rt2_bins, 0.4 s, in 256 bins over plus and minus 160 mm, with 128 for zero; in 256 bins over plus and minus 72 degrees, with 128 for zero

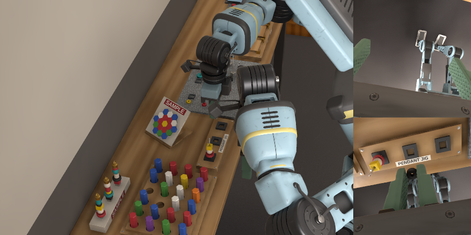R 521 7 947, -1 0 -100, 1 -100 0, 15. L 355 293 1093, 0 0 -100, 0 -100 0, 110. Base. Camera 187 1230 2040, 26 -71 -66, -95 -30 -5

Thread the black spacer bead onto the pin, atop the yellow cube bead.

0 127 178 127 128 128 128 233 128 128 128 128 128 128 0 128 128 128
